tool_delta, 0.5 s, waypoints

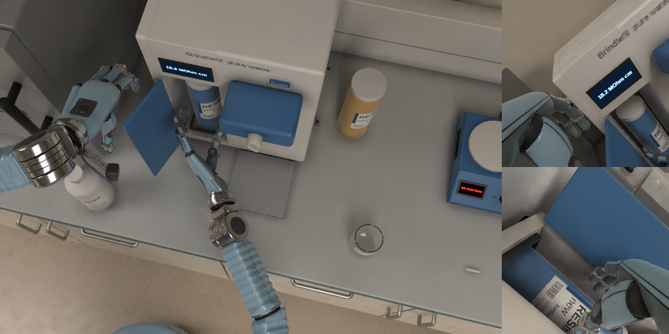R -100 1151 471, 55 -3 83, -83 3 55, 82, tips 17 84 124, 27 182 113, 7 183 124, -14 182 114, -39 173 83. L -265 908 407, 0 100 0, -23 0 -97, 108, tips 16 -23 126, 25 -155 127, 6 -155 127, -11 -156 122, -28 -156 103. Camera 1337, -2 95 32, 100 2 0

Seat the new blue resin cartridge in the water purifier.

R498453418507500500501t500500500i500500500m499501498r500501498l500500500 L500500500500500500500
